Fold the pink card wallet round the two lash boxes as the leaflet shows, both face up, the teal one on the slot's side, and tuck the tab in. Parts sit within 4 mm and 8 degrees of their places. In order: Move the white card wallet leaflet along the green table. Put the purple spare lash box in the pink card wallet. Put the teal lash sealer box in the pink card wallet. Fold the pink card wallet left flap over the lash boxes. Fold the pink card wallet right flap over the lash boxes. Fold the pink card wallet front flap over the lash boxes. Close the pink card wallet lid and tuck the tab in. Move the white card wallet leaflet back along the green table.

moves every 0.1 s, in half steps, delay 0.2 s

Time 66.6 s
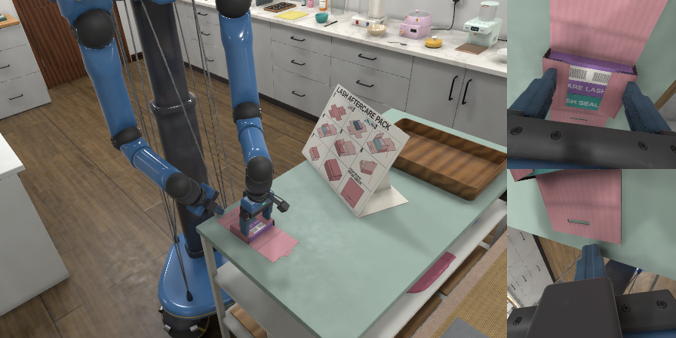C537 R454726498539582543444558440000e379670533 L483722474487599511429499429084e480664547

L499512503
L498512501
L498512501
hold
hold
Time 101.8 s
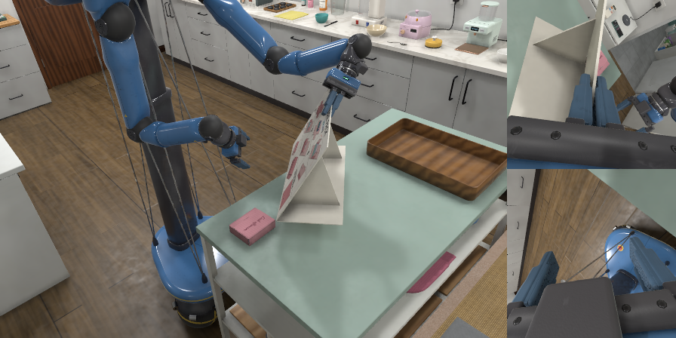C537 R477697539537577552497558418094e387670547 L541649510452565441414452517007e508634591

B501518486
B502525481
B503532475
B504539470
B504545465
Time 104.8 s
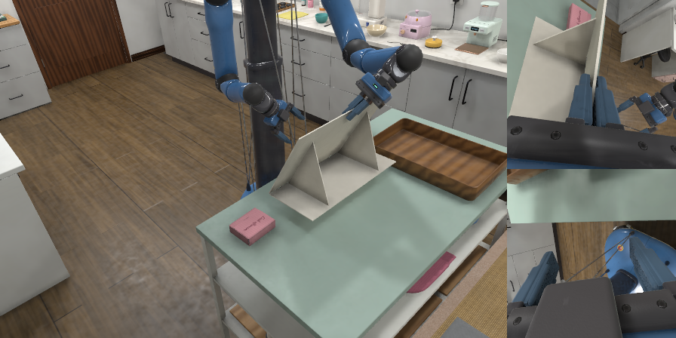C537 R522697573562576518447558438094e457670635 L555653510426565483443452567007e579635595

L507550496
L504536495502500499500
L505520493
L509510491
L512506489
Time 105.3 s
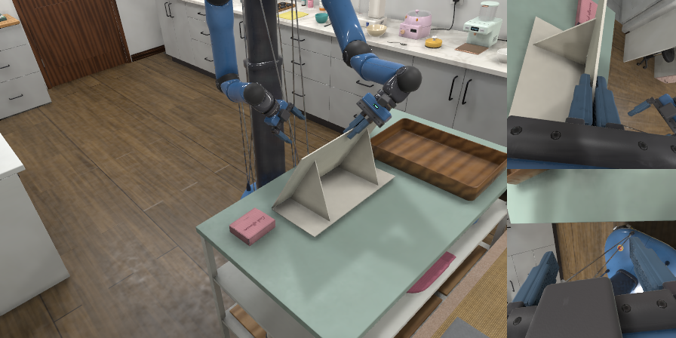C537 R523697573562577518447557438094e457670635 L557667509426565483442452566007e579636596

L510506490499500498539
L506502494
L504500498
hold
hold
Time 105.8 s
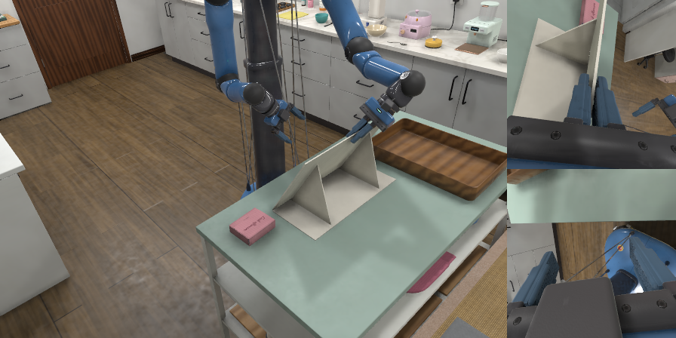C537 R523697573562577518447557438094e457670635 L559669506426565483442452566017e581633593

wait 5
L500500500
hold
hold
L514482497
L529462495
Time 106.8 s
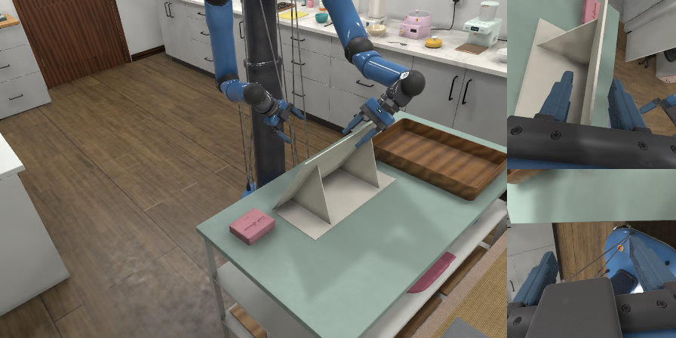C537 R523697573562577518447558438094e457670635 L559669506426565483442452566046e581633593

L538452498
L538448499500500500540
L528444501498500501540
L517436502496500500540
L527418508488500500540
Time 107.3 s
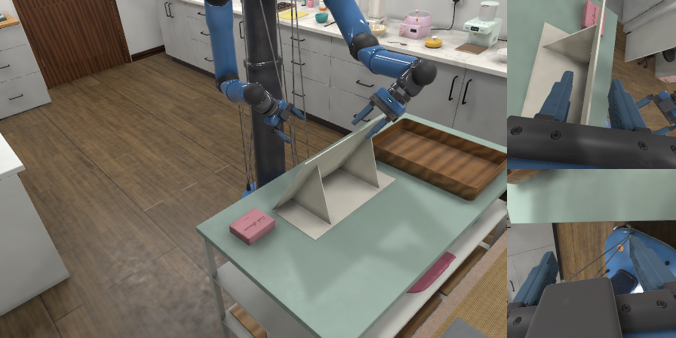C537 R523697573562577518447558438094e457670635 L566660506426566483442452566046e585628592

L548406512481500499530
L571420518472500499500
L582444521468500499500
L567470518474500498500
L542488509483502498500
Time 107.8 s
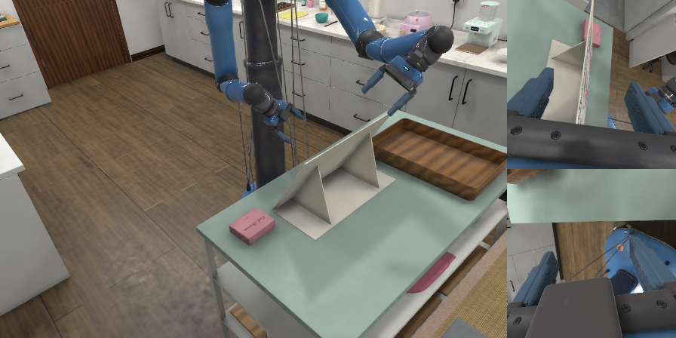C537 R523697573562576518447558438094e457670635 L578638508427563473441463572094e591628594

L518498504491502500500
hold
L497500499
hold
hold
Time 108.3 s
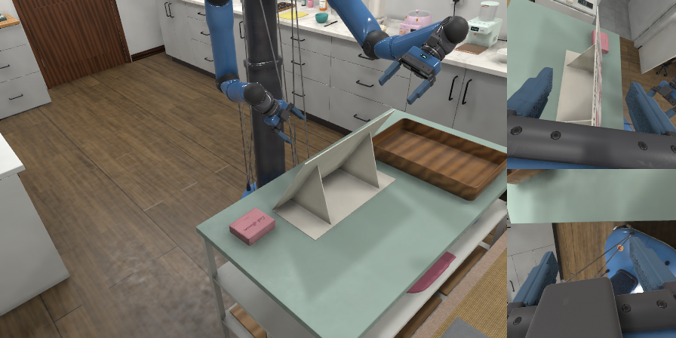C537 R523697573562577518447557438094e457670635 L588634511427559464442475577094e596630597

hold
hold
hold
hold
hold
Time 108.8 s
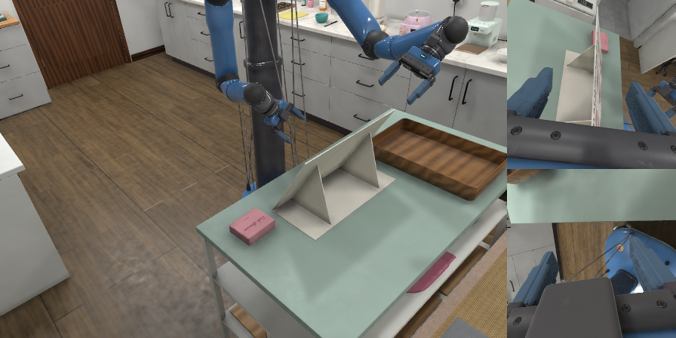C537 R523697573562577518447557437094e457670635 L588634511427559464442475577094e596629597

hold
hold
hold
hold
hold
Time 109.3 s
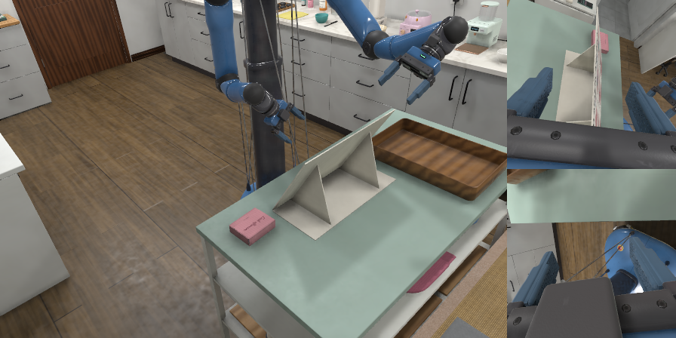C537 R523697573562577518447558438094e457670635 L588634511427559464442475577094e596629597

hold
hold
hold
hold
hold
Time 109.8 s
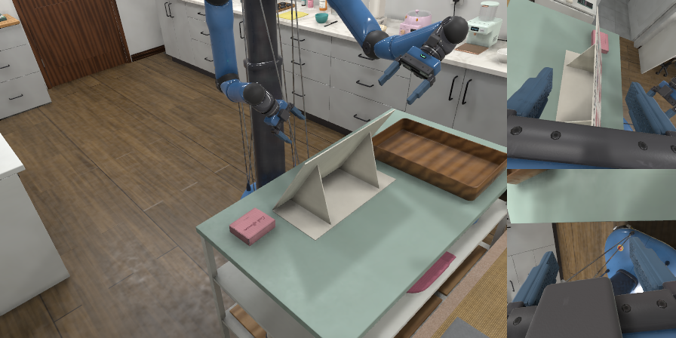C537 R523697573562577518447557438094e457670635 L588634511427559464442475577094e596629597

done
